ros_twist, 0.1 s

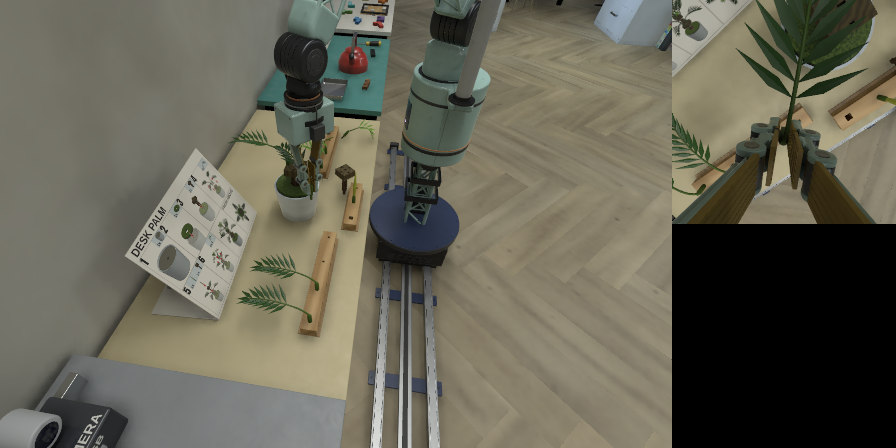R 415 670 969, -2 2 -100, -68 -73 0, 11. Base. Camera 229 1385 1583, 10 -68 -72, -99 -17 2

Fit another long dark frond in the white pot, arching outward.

twist: {linear: {x: 0.046, y: -0.108, z: 0.070}, angular: {x: -0.02, y: -0.02, z: -0.74}}
gripper: {position: 0.000}
cmd_vel: {linear: {x: 0.000, y: 0.000}, angular: {z: 0.00}}
